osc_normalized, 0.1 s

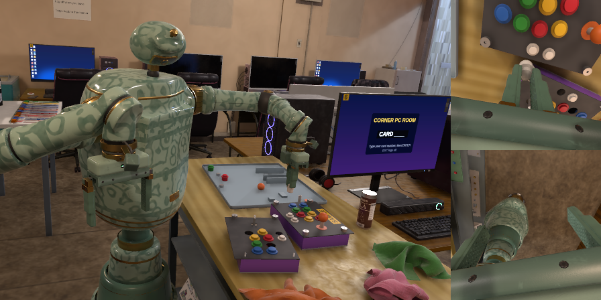R 274 -436 1111, 0 1 -100, -40 -92 -1, 110. L 476 226 1007, 0 1 -100, 69 -72 -1, 13. Base. Camera 742 -1028 1463, -37 89 -27, 91 40 7

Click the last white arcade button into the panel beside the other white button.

[0.000, 0.000, 0.000, 0.000, 0.000, 0.000, -1.00, 0.016, -0.150, 0.004, -0.007, -0.001, -0.111, 0.99, 0.000, 0.000, 0.000]
